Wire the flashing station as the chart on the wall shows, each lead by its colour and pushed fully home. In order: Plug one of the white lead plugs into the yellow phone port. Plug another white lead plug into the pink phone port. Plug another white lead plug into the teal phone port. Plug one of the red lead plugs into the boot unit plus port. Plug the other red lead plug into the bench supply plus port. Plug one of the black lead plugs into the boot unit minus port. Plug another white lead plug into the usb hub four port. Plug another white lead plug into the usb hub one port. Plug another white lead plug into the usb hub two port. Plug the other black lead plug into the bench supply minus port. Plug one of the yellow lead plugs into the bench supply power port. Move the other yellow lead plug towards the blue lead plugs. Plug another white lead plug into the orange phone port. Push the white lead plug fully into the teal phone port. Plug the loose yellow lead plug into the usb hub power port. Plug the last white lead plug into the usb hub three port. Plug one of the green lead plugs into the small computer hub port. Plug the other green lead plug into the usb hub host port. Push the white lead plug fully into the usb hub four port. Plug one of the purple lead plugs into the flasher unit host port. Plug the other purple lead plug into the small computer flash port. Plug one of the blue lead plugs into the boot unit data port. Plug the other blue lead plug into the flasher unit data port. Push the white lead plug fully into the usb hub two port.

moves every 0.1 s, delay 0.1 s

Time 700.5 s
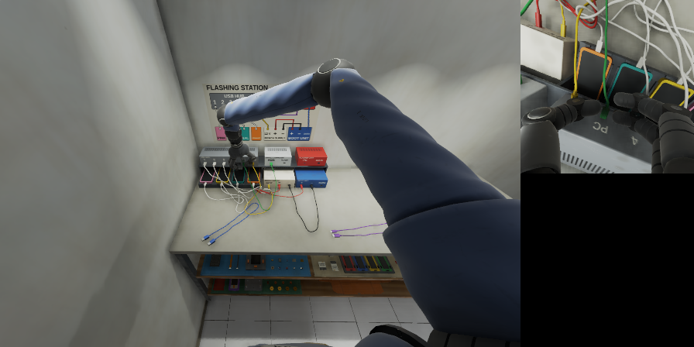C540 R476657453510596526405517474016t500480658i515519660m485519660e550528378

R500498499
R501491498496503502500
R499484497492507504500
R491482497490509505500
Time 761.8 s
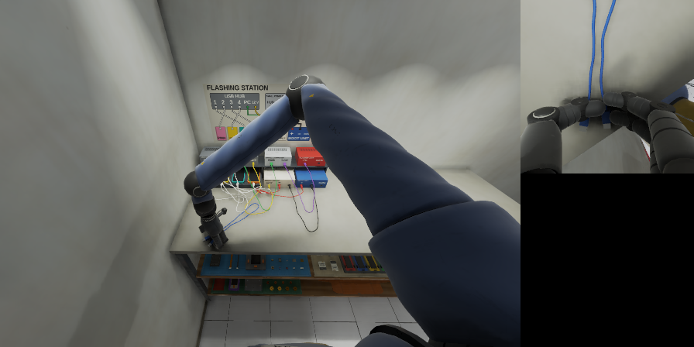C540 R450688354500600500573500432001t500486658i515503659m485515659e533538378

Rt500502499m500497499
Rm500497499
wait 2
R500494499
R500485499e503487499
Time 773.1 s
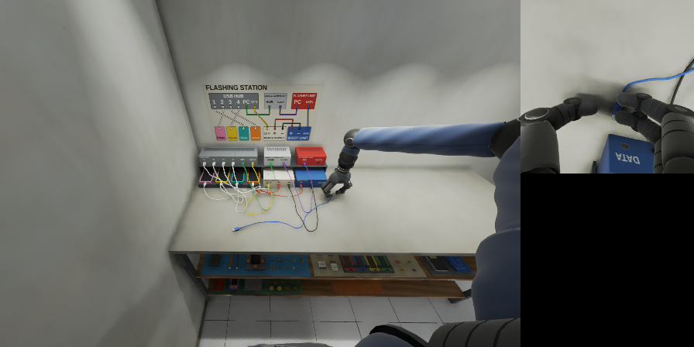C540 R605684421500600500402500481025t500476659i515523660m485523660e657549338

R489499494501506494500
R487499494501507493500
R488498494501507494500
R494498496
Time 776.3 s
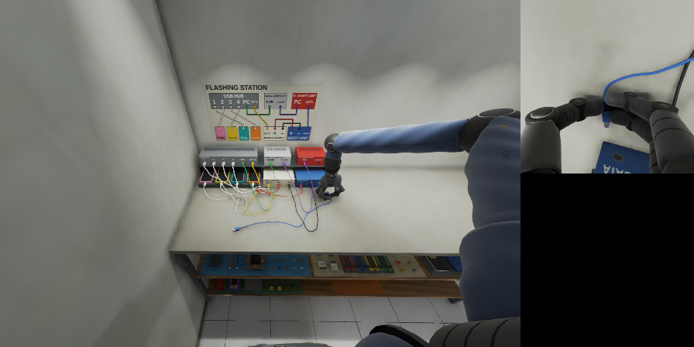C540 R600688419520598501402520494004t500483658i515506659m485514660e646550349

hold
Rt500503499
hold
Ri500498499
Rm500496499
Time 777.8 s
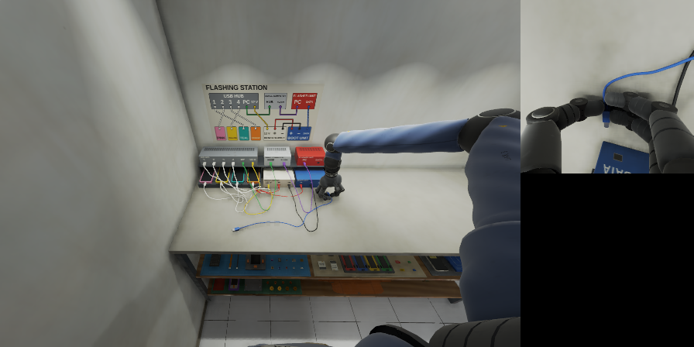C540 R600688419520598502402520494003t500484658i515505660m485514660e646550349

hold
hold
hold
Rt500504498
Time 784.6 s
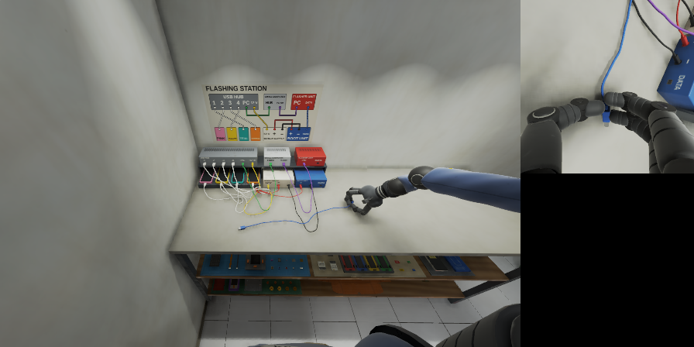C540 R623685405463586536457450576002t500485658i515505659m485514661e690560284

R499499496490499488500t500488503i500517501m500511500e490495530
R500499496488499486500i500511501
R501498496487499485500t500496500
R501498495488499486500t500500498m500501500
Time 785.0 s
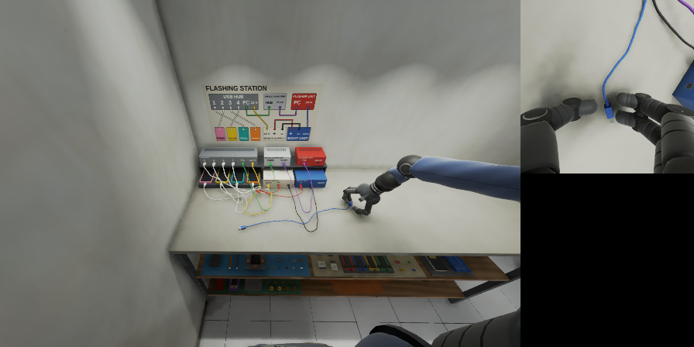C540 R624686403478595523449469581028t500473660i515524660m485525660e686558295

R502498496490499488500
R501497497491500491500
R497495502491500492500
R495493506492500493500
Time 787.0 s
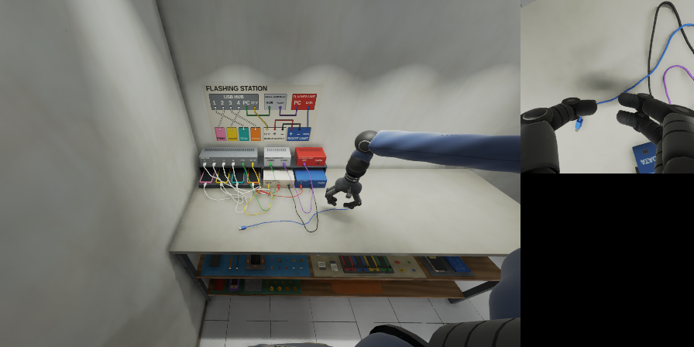C540 R598672392500600500406500535028t500474658i515525660m485525660e671550322

R445495488500468500500t500503499i500497499m500497499
R444497489499469500500t500505498i500496498m500496498
R444498489499469500500t500499501i500500501m500500501
R444499490499469501500i500502501m500502501e467498533
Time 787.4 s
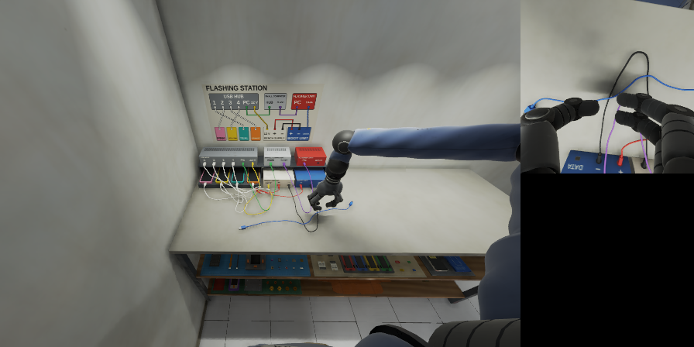C540 R574669386501600500401501486022t500477657i515522659m485522659e660547335

R444499489500469501500e466495532
R444498489500469500500e462496533
R444498489500469500500t500499500e460499532
R444499490500469501500e461500529
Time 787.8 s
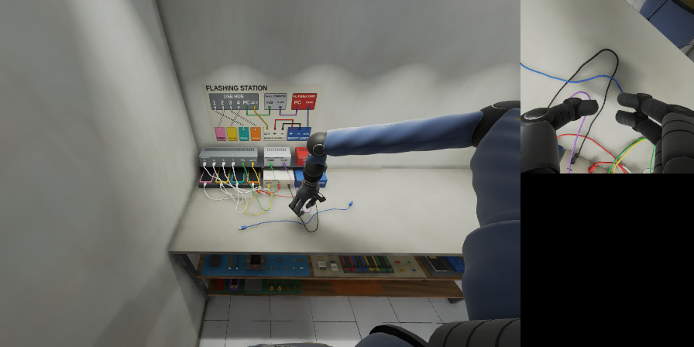C540 R550669382501600500419501442026t500475659i515524660m485524660e644545350

R445498490500469501500e458497528
R444499489500469500500
R444499489500469500500
R444500490500469501500e452500523
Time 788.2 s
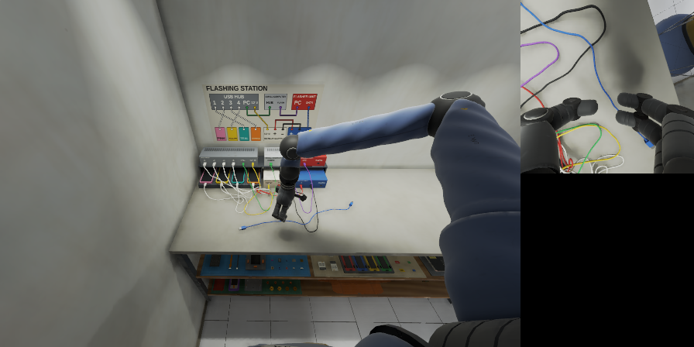C540 R526670377501600500455501411027t500475658i515524660m485524660e623544364

R445502491500470501500e450500521
R447506491500471500500e451505519
R450511492500473500500e451508517
R458514493500477501500e460510512
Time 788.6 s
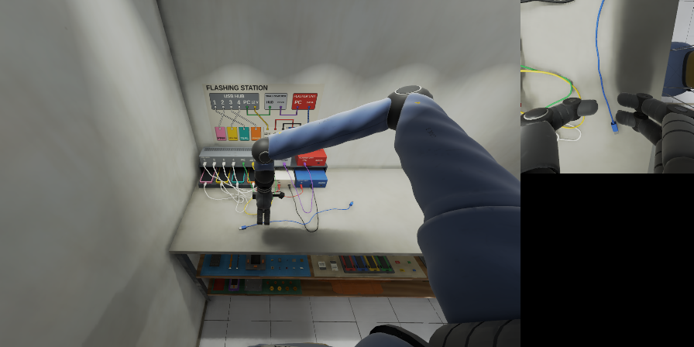C540 R502670374501600500500500400027t500475658i515524660m485524660e600543374

R467514495500482501500e468511508
R477514495500487501500e477512505
R484507498501491501500
R492504498
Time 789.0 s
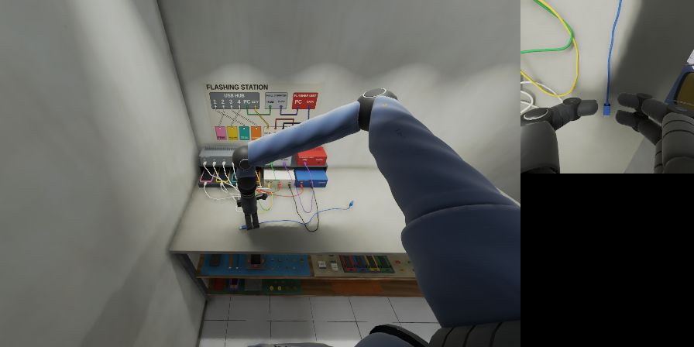C540 R488677372500600500529500404027t500475658i515524660m485524660e584547378

R497501498500499500500
hold
hold
R498506498t500503500i500496500m500496500
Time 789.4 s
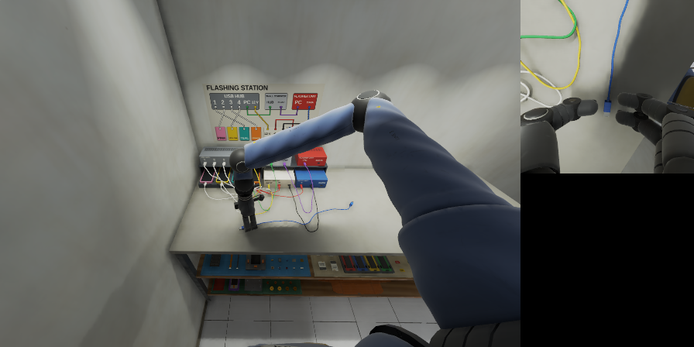C540 R485679371500600500533500406027t500475658i515524660m485524660e582548379

R497513496t500503499i500498499m500498499
R498516496t500503500i500497500m500497500
R498515497t500502499i500498499m500498499
R499513497t500505498i500496499m500496499
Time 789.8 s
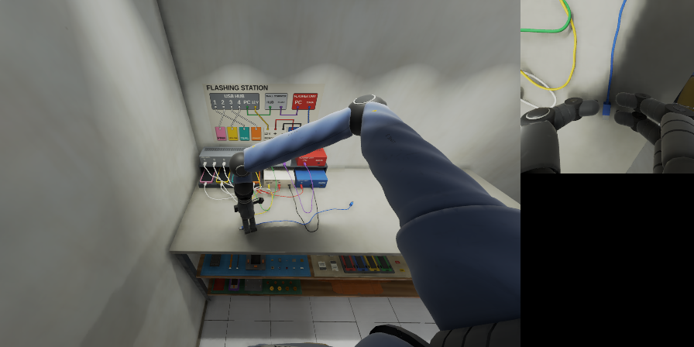C540 R485684370500600500533500405022t500477658i515522660m485522659e581552379

R499509498t500500499i500499500m500499500
R499504499t500503499i500497499m500497499
Rt500498502i500501501m500501501
hold
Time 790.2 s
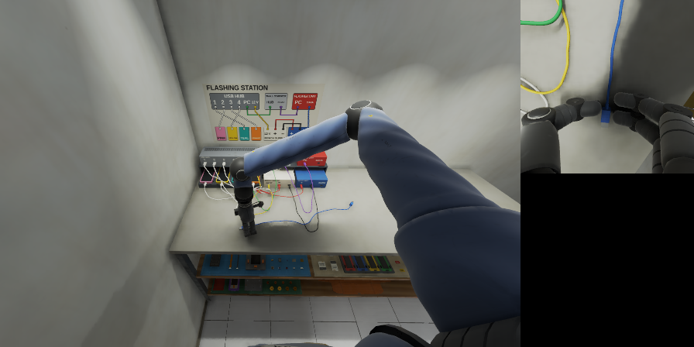C540 R485688370500600500533500405017t500480657i515519659m485519659e580555379

Rt500502501i500497501m500497501
Rt500505501
Rt500505500i500495500m500495500
Rt500504500i500495500m500495500
Rt500503500i500495500m500495500
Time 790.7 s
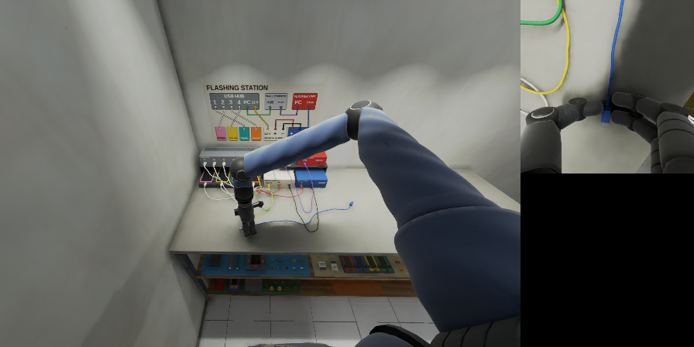C540 R485688370500600500533500405010t500483659i515516660m485516660e580555379

Rt500498500i500495500m500501500
Ri500495500
Ri500495500
Ri500495500
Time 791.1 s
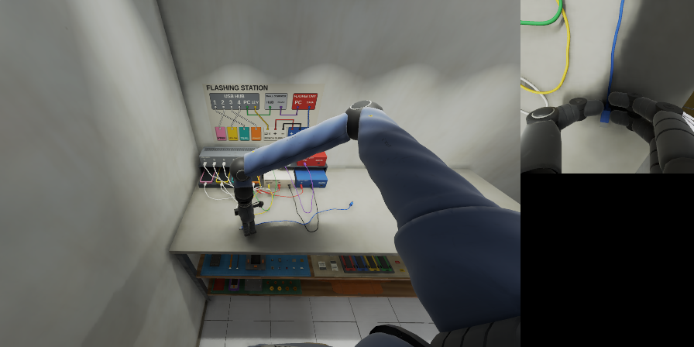C540 R485688370500600500533500405008t500482659i515510660m485515660e580555379

Ri500495500
Rt500502500i500500499m500499500
Rt500506498i500498498m500496499
Rt500508496i500496497m500494497
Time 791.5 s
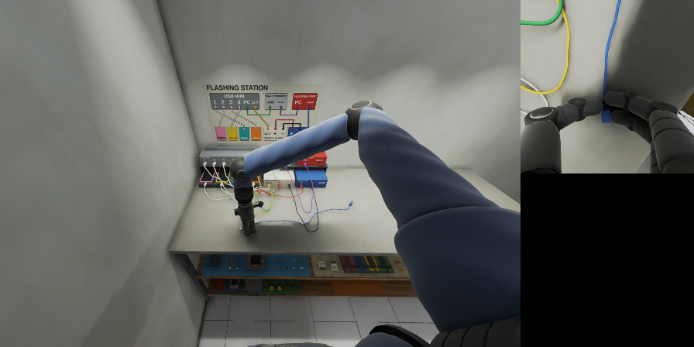C540 R485688370500600500533500405006t500482659i515506660m485516660e580555379

Rt500505497i500497498m500496498
Rt500504498i500497499
Rm500496499
Rt500505498
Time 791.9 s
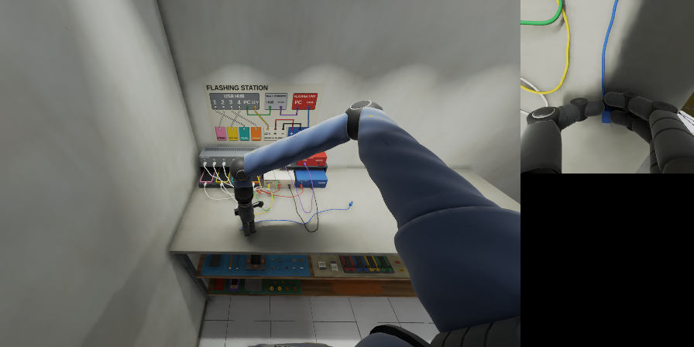C540 R485688370500600500533500405003t500484658i515505659m485515660e580555379

hold
Ri500497498m500495498
Rt500506497i500496498
Rm500494498
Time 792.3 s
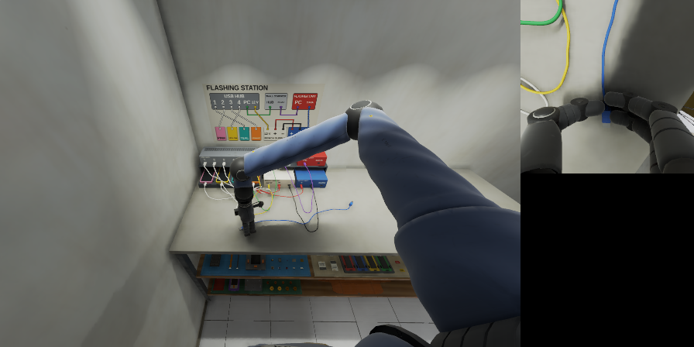C540 R485688370500600500533500405002t500485659i515505659m485515660e580555379

R499498499
R499490499
R502480499500501500500t500507496i500496498
R512475502500507500500m500494497e518484497
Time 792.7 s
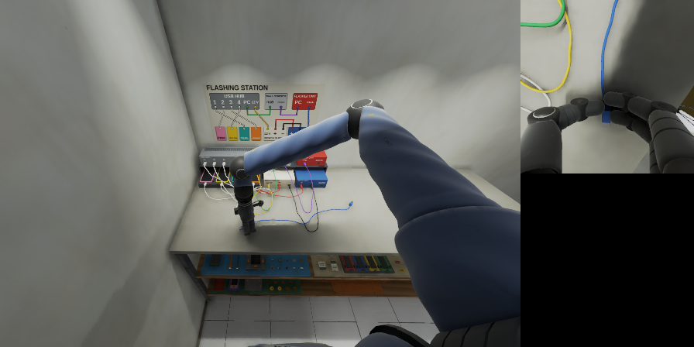C540 R485686370500600500532500405002t500485659i515504659m485515660e580554379

R524476506501515500500i500496498m500493497e529485493
R534481511501522500500t500508496e541491490
R542487512500526500500i500495498e548497487
R545486515500528500500t500509495i500495497m500492496e548494485
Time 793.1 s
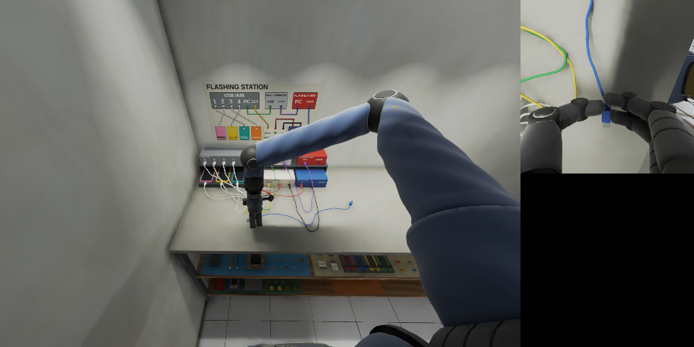C540 R497675374500600501507501400002t500485659i515504659m485515660e592546377

R545487514501529499500t500510494i500494497m500491496e546496484
R544489513501529499500t500511493i500494496m500490495e543497483
R544488513501528499500m500490496
R546490513501527499500t500511494
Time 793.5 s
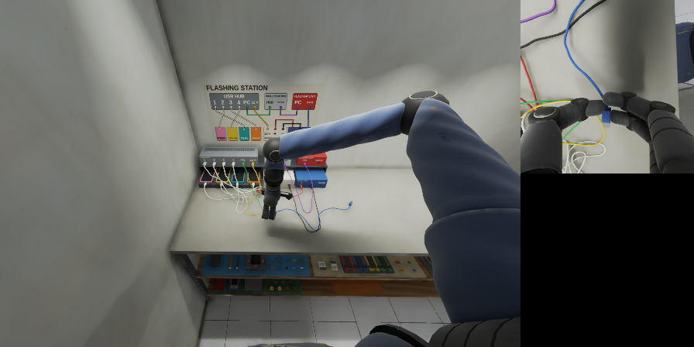C540 R517672381500600502464502407001t500485659i515503659m485515660e612546369

R548493512501527499500
R550495512501527499500e541501476
R551498511500525499500e540499475
R552499511500524499500e538502474
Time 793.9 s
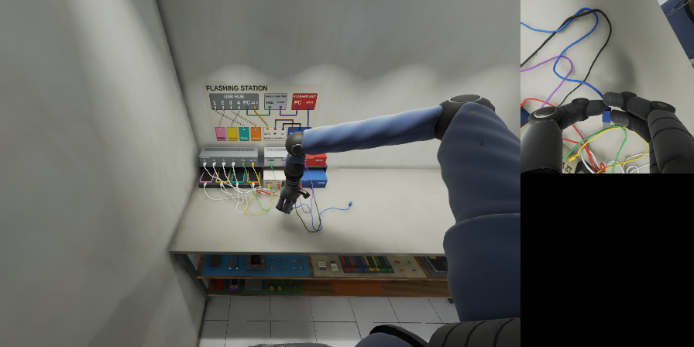C540 R538670386502600503429503429001t500486660i515503659m485515661e631545360

R552499511501524499500e537504473
R553502510501525499500e534504473
R553501510501524499500
R553502511500524499500
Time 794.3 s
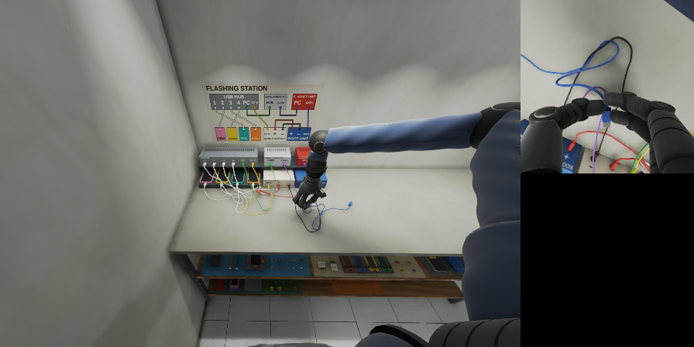C540 R562671392503600502408504460001t500486660i515503659m485515661e647546348

R551503514500523498500
R548507523501520498500
R543510532501517499500e508505492
R532513538500512499500e497504504
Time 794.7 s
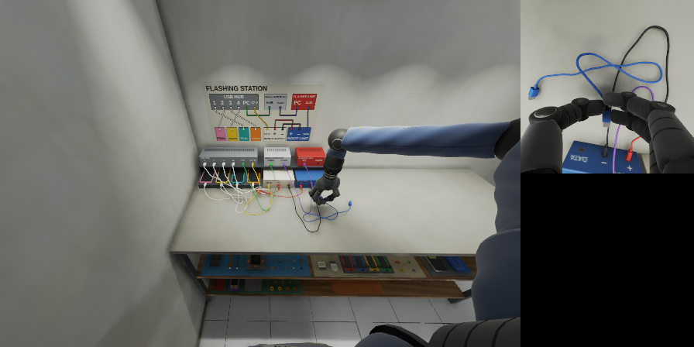C540 R584674401505600501400505492001t500486660i515503659m485515661e657549338

R521514540501507499500e487506513
R511512536501503499500
R504509530
R500506521
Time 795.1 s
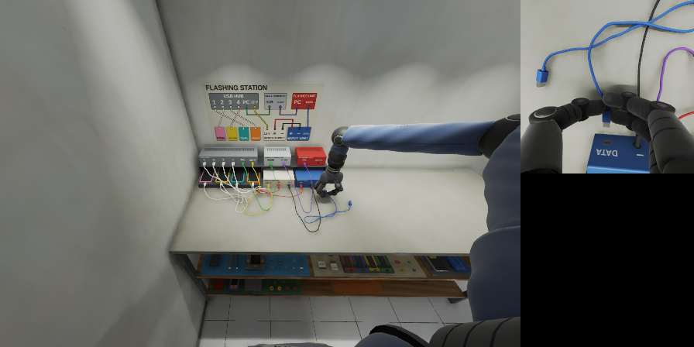C540 R593680417505600499400505502001t500486660i515503659m485515661e654550342

R498503514
R498500506
hold
R499498499
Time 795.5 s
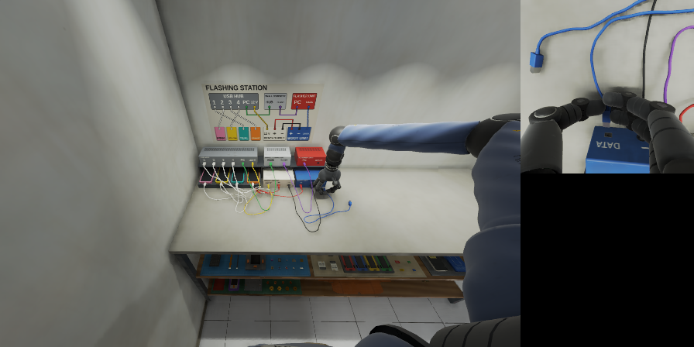C540 R593682422506600500400506502001t500486660i515502659m485515661e650552345

hold
hold
hold
R496499504504501498500
R494499508508502496500
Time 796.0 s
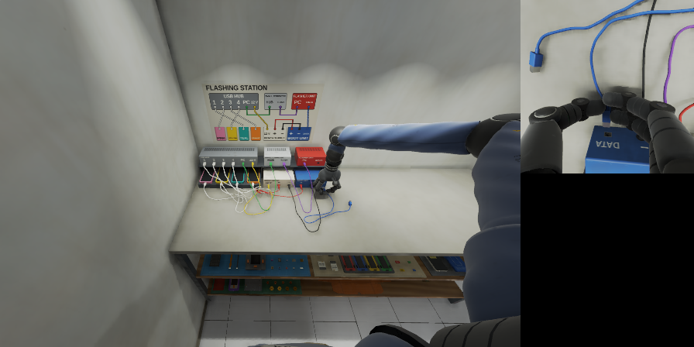C540 R593682423506600501400506502001t500486660i515502658m485515661e650552345

R495500507506502497500
R498501504
R500501503
R500500503
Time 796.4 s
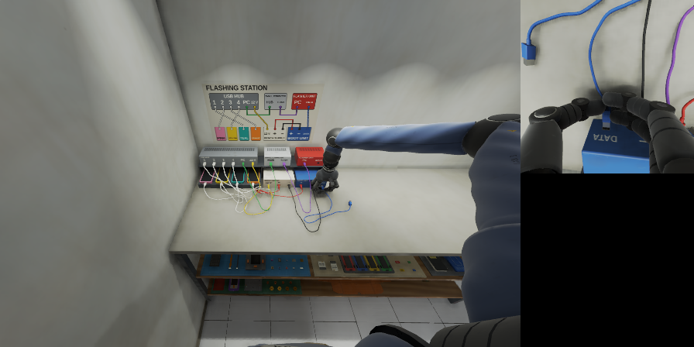C540 R592683426509599508401509505000t500486660i515502658m485515661e649552346

hold
hold
R499498499
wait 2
R499499500
R499500501
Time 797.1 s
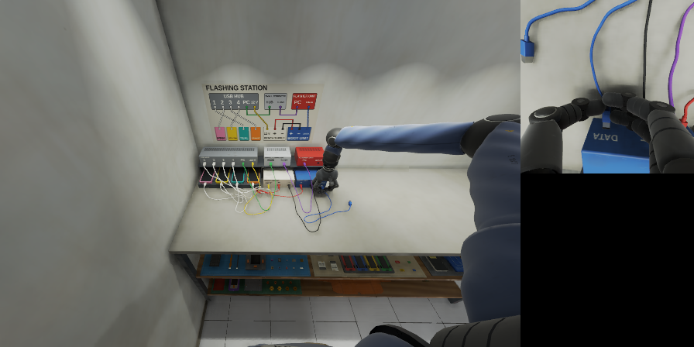C540 R592683427509599508401509504000t500486660i515502658m485515661e648553347

R499501502
R500500502
R500499502
R499499501
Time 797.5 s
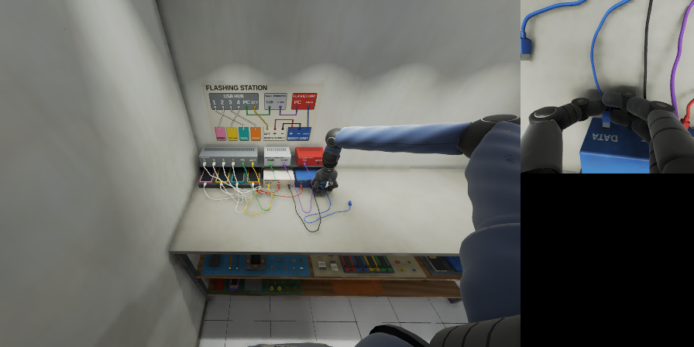C540 R592684428509599508401509504000t500486660i515502658m485515661e648553347

R499498502
R499498502
R499498501
hold
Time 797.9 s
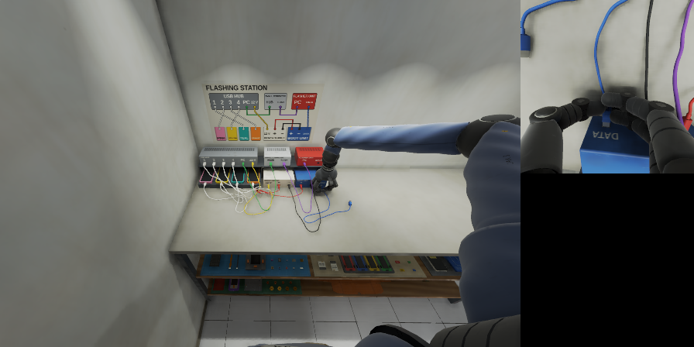C540 R592684429509599507401509505000t500486660i515500657m485515661e647553348

hold
R499498501
R499497503
R499497504
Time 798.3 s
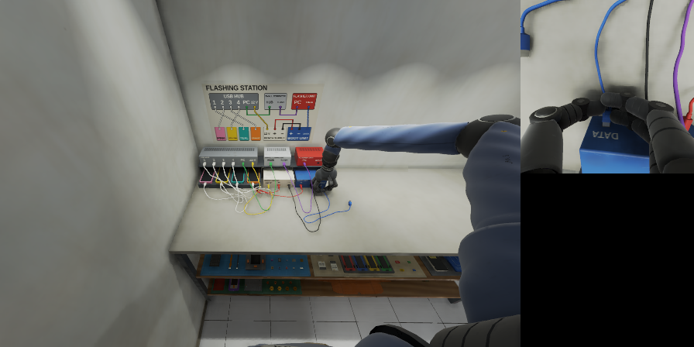C540 R592684430509599508401509504000t500486660i515500657m485515661e647553348

R499498504t500511493i500496499m500489495
R499498504
R499497505
R499498506
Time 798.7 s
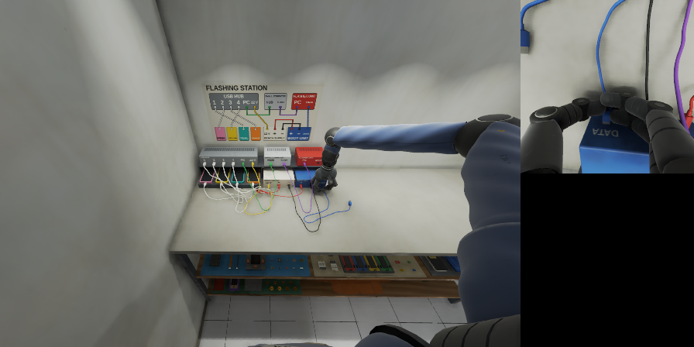C540 R592684431509599507401509504000t500486660i515499657m485515661e646553349

R499498507
R499498507
R499498506
R499498506
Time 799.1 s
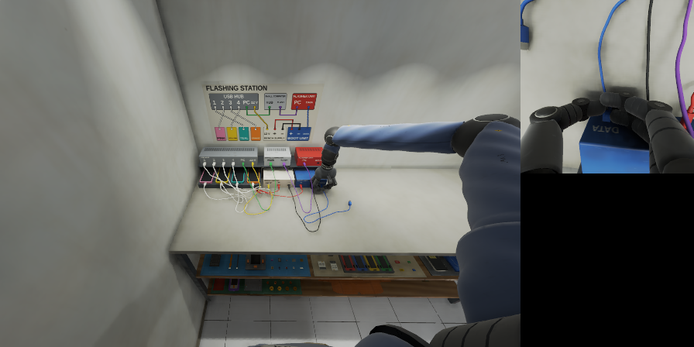C540 R592684433509599507401509504000t500486659i515499657m485515661e645554350

R498498506500500500500
hold
hold
hold
R499498503
